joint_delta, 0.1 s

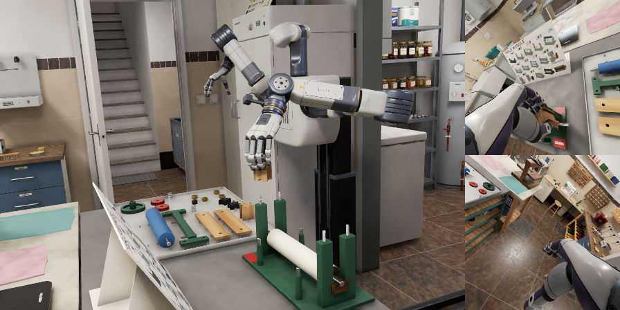R joints 148 16 73 104 68 95 57, 193 -596 379, 0 0 -100, 100 0 0, 96, tips 15 -12 123, 21 106 124, 4 106 125, -13 107 122, -28 104 102. L joints 85 92 -72 118 65 -82 59, 463 483 243, 0 0 -100, -84 -54 0, 23, tips 15 -28 124, 21 -66 125, 4 -66 125, -12 -65 122, -27 -63 109. Torso joints 746. Base. Camera 914 1488 501, -34 -92 -20, -93 36 -6

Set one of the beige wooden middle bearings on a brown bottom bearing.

L499476508481467434585485t500478493i499513496m501505498r500504499l500500500 B500500500
